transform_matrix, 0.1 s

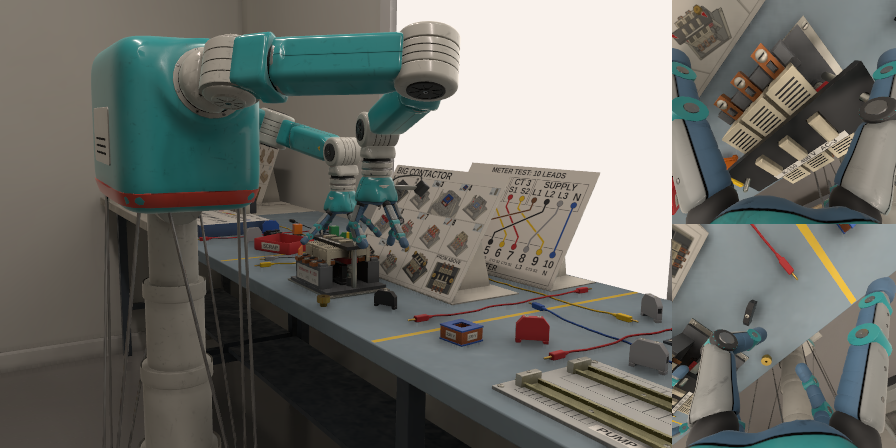R 339 -229 151, 0 0 -100, -100 -6 0, 49, tips 0 -34 123, 95 0 110, 0 28 123, -96 0 109. L 399 29 97, 0 0 -100, 5 -100 0, 126, tips 0 99 105, 100 0 105, 0 -100 105, -100 0 105. Base. Camera -297 -1329 381, 44 88 -15, 89 -45 0
right matrix: 0.059 -0.998 -0.002 0.339 -0.998 -0.059 0.002 -0.229 -0.002 0.002 -1.000 0.151; gripper: 0.049; thumb: 0.000 -0.034 0.123; index: 0.095 0.000 0.110; middle: 0.000 0.028 0.123; ring: -0.096 0.000 0.109
left matrix: 0.999 0.050 0.005 0.399 0.050 -0.999 -0.001 0.029 0.004 0.001 -1.000 0.097; gripper: 0.126; thumb: 0.000 0.099 0.105; index: 0.100 0.000 0.105; middle: 0.000 -0.100 0.105; ring: -0.100 0.000 0.105
base: 0.000 0.000 0.000

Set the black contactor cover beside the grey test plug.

right gripper: 0.039; thumb: 0.000 -0.033 0.123; index: 0.096 0.000 0.109; middle: 0.000 0.028 0.124; ring: -0.096 0.000 0.108
left matrix: 0.999 0.050 0.005 0.400 0.050 -0.999 -0.001 0.029 0.005 0.001 -1.000 0.097; thumb: 0.000 0.090 0.111; index: 0.087 0.000 0.114; middle: 0.000 -0.087 0.114; ring: -0.091 0.000 0.110
